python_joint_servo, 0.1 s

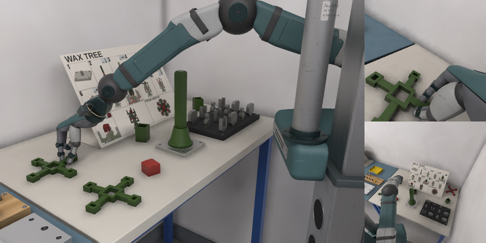R joints -87 61 67 12 28, 71 752 816, -28 13 -95, 42 91 0, 3, tips 15 33 125, 16 59 126, 6 44 75. Torso joints 580. Base. Camera -727 365 1220, 94 8 -34, 9 -100 1
arm.servo_j([-1.518, 1.058, 1.173, 0.203, 0.491])
arm.gripper.move(0.003)
arm.move_thumb(0.015, 0.033, 0.125)
arm.move_index(0.016, 0.059, 0.126)
arm.move_middle(0.006, 0.044, 0.075)
torso.move(0.580)
base.move(0.000, 0.000, 0.000)

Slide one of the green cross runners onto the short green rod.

arm.servo_j([-1.518, 1.059, 1.171, 0.202, 0.479])
arm.gripper.move(0.000)
arm.move_thumb(0.016, 0.038, 0.123)
arm.move_index(0.017, 0.053, 0.123)
arm.move_middle(0.006, 0.044, 0.072)
